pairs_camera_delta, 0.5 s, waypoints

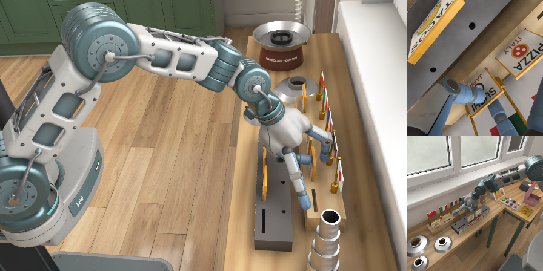R 227 59 898, 55 63 55, 83 -33 -45, 15, tips 0 7 146, 124 0 137, 0 41 157, -129 0 133. Camera 729, -10 -76 -65

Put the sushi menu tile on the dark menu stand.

position x=+0 y=+0 z=+0 grip=-12 thumb thumb_x=+0 thumb_y=+0 thumb_z=+0 index index_x=+2 index_y=+0 index_z=-2 middle middle_x=+0 middle_y=-13 middle_z=+1 ring ring_x=+0 ring_y=+0 ring_z=+0
